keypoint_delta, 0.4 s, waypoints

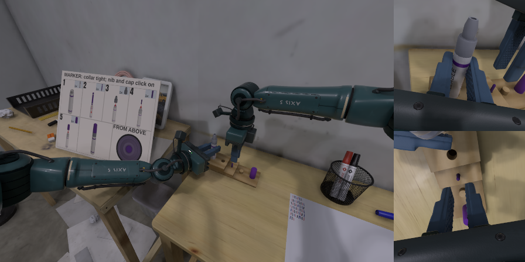R 127 372 411, 0 100 -1, 50 1 87, 17. L 61 367 451, 77 10 63, 63 0 -78, 18. Base. Camera 441, 0 55 83, 100 0 0

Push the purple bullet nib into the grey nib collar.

R500531500497501502498501502 L500500500489500514512500486 B500500500
